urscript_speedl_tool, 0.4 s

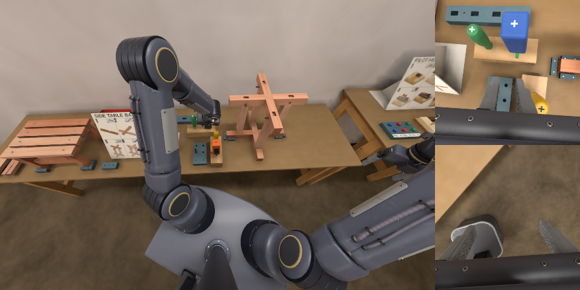R 647 546 209, 0 100 0, 81 0 -58, 98. L -65 632 506, -19 90 39, 98 18 8, 24. Base. Camera 857, 0 86 51, 100 0 0

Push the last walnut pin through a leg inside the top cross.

speedl(in_tool([0.000, -0.001, 0.000, 0.00, 0.00, 0.00]), a=5) # right
rq_move(29) # right
speedl(in_tool([-0.152, -0.098, 0.123, -0.28, -0.65, 0.00]), a=5) # left
rq_move(200) # left
set_base([0.000, 0.000, 0.000])
